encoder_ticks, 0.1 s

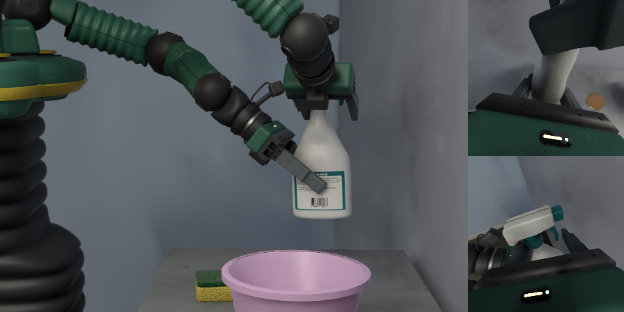R joints 20 61 12 73 61 60 54, 664 -109 270, 29 81 -50, 94 -33 1, 75. L joints 16 108 79 90 19 -58 78, 649 -119 144, 75 -28 -60, -35 -94 0, 57. Torso joints 873. Camera 441 -1477 394, 4 99 -15, 100 -4 0
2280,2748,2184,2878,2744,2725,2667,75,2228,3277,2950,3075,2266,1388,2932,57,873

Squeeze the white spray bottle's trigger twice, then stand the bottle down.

2280,2744,2185,2883,2745,2724,2666,35,2231,3276,2950,3082,2263,1384,2934,44,873
